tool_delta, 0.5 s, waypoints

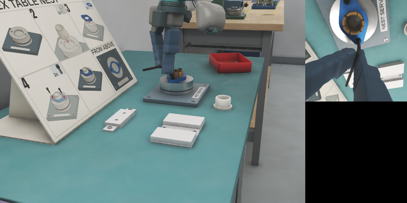R 28 212 798, -10 99 -12, 61 -3 -80, 4. Camera 297, -1 35 94, 100 2 0

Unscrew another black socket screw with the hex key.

R501503506498501487496
